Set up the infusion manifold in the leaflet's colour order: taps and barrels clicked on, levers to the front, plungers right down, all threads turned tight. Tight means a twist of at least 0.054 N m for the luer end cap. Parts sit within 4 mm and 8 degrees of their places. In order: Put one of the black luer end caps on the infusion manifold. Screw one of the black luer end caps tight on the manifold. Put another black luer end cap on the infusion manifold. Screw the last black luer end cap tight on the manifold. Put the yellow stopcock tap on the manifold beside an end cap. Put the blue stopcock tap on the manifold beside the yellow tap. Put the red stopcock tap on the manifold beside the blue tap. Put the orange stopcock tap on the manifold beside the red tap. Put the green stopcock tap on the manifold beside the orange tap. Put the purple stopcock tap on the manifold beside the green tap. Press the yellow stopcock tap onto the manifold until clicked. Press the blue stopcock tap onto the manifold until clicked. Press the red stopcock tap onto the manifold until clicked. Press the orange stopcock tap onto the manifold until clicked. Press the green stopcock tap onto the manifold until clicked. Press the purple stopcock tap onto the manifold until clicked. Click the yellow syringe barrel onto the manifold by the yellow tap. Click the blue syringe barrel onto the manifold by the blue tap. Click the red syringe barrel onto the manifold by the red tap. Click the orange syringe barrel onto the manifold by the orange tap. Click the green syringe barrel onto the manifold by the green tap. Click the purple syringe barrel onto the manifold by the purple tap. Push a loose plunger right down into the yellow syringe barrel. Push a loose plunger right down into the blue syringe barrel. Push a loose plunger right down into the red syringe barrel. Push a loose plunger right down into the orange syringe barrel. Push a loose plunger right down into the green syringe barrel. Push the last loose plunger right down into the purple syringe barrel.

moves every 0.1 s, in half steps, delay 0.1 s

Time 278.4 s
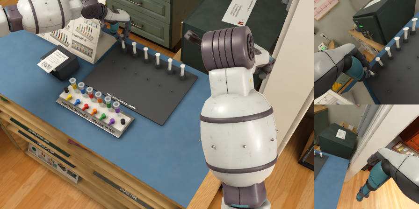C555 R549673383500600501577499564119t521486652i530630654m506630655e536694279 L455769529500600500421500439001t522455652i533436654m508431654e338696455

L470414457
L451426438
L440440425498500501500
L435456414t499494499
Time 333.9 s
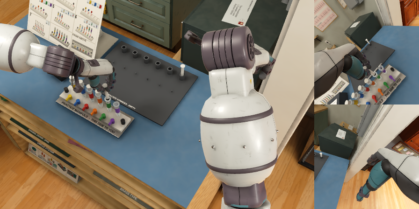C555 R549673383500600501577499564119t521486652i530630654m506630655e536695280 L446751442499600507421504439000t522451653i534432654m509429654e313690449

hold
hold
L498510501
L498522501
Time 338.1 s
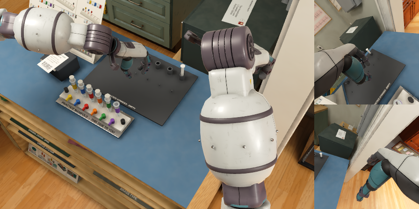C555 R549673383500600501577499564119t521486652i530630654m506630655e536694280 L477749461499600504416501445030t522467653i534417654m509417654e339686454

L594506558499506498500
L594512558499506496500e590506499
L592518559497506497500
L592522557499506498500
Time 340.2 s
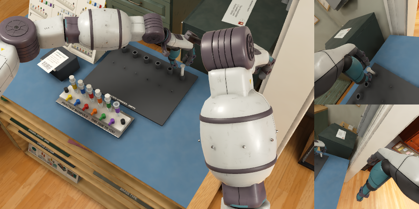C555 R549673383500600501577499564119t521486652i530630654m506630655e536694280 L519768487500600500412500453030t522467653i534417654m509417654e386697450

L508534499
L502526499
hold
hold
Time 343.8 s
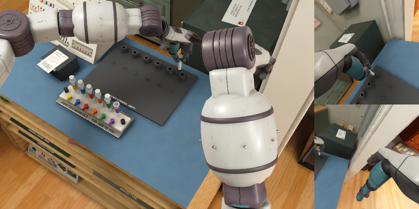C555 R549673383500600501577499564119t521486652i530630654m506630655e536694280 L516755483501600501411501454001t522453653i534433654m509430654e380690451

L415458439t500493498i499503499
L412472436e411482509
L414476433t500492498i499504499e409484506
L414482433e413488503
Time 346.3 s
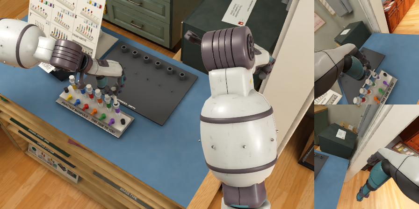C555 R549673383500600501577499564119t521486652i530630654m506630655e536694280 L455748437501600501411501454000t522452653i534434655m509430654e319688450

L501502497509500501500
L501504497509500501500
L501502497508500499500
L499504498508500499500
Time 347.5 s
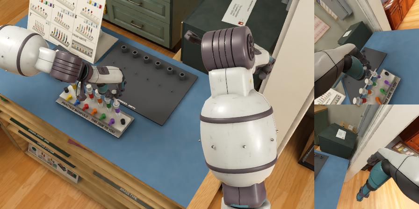C555 R549673383500600501577499564119t521486652i530630654m506630655e536694280 L455752436500599511411505454000t522452653i534434655m509431654e321689451

L500522500e504502501
L500538500e501502502
L499544503e503510501
L501540502
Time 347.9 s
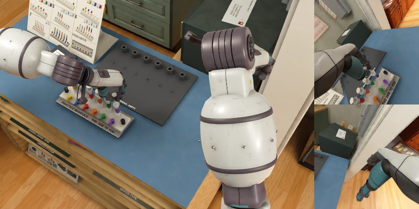C555 R549673383500600501577499564119t521486652i530630654m506630655e536695280 L455757436500599511411505454000t522452653i534434655m509431654e321690451

L498536501
L500524500
L500518500
hold
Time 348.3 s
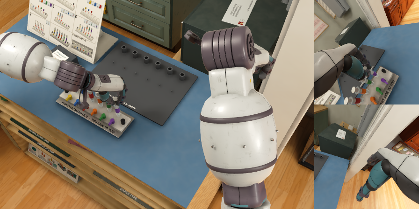C555 R549673383500600501577499564119t521486652i530630654m506630655e536695280 L455763436500599511411505454000t522452653i534434655m509431654e322692452

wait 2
Lt500494498
Lt500499499i500498499m500499499
Lt499508500i501490500m500492500
Lt499514501i502484501m500487501
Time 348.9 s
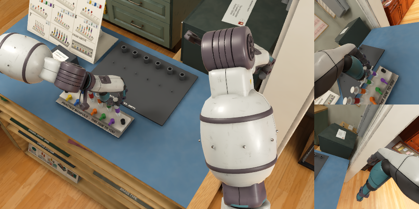C555 R549673383500600501577499564119t521486652i530630654m506630655e536695280 L455764436500599511411505454001t522453652i534433654m509430654e322693452

Lt499514501i501485501m500487501
Li499491500m500493500
hold
Li499500500
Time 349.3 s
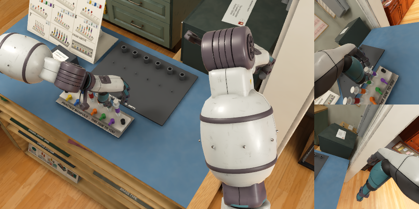C555 R549673383500600501577499564119t521486652i530630654m506630655e536695280 L455764436500599511411505454030t521467653i534417655m509417654e322693452

hold
hold
hold
L500490500
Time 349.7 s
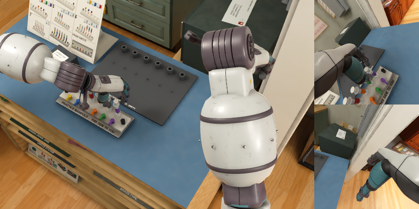C555 R549673383500600501577499564119t521486652i530630654m506630655e536695280 L455764436500599511411505454030t521467653i534417655m509417654e322693452

L498476501t500501500i500498500m500499500
L492462502t500505500i500495500m500495500
L479454507498500501500t500508500i500492500m500492500
L452454513t500511500i500490500m500489500
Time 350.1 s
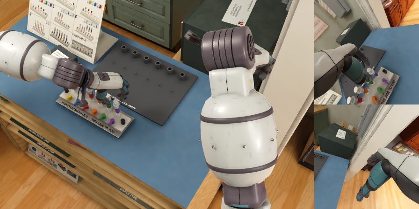C555 R549673383500600501577499564119t521486652i530630654m506630655e536695280 L454759436500599511411505454036t521470653i534414655m509414654e321692451

L425460522496500499500i500491500m500491500e411500470
L404466528494500500500
L397468533494500500500
L393474532492500501500t501501500
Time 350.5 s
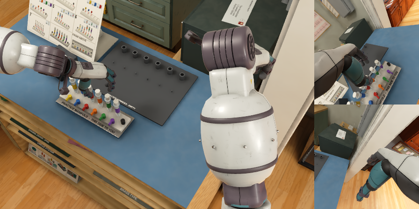C555 R549673383500600501577499564119t521486652i530630654m506630655e536694280 L439751441500600508411504454055t521479653i534404655m509404654e304692446

L393472534
L393472534494500502500
L395474531494500502500t500501500
L402476529492500501500
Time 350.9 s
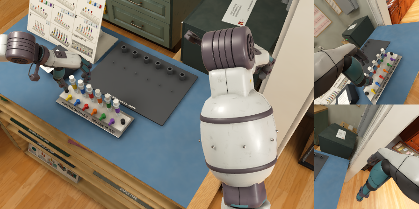C555 R549673383500600501577499564119t521486652i530630654m506630655e536695280 L417745447501600504411502454056t522480653i534404655m509404654e281699433

L412476528e437534440
L434478523496498501500
L455482516496500501500
L475488508
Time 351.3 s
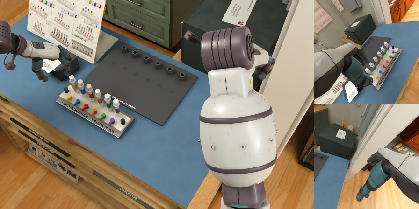C555 R549673383500600501577499564119t521486652i530630654m506630655e536695280 L401741452501600501412501453056t521480653i534404655m509404654e267706421

L485490505
L492492502
L496494501
hold
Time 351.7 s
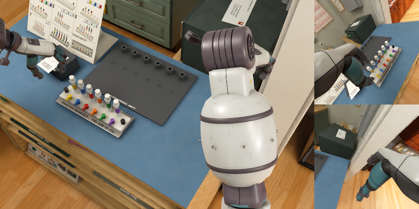C555 R549673383500600501577499564119t521486652i530630654m506630655e536695280 L398739453501600500411501454056t521480653i534404655m509404654e264707418

hold
hold
hold
hold
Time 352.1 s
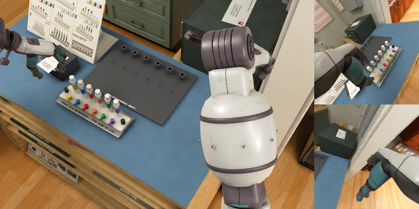C555 R549673383500600501577499564119t521486652i530630654m506630655e536695280 L398739453501600500411500454056t521480653i534404655m509404654e264707418

hold
hold
hold
hold
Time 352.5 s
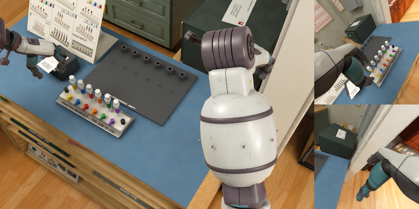C555 R549673383500600501577499564119t521486652i530630654m506630655e536695280 L398739453501600500411500454056t521480653i534404655m509404654e264707418

done
